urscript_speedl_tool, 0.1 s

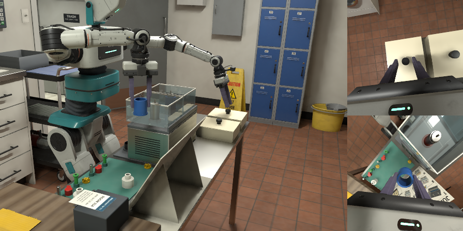R -118 393 1302, 0 100 0, 97 -1 23, 52. L 338 569 1934, 32 94 -13, -39 0 -92, 50. Base. Camera 687, 1 32 95, 100 -3 0

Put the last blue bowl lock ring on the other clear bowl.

speedl(in_tool([0.103, 0.092, -0.115, 0.01, 0.00, -1.69]), a=5) # right
rq_move(176) # right
speedl(in_tool([0.000, 0.000, 0.000, 0.00, 0.00, 0.00]), a=5) # left
rq_move(156) # left
set_base([0.000, 0.000, 0.00])
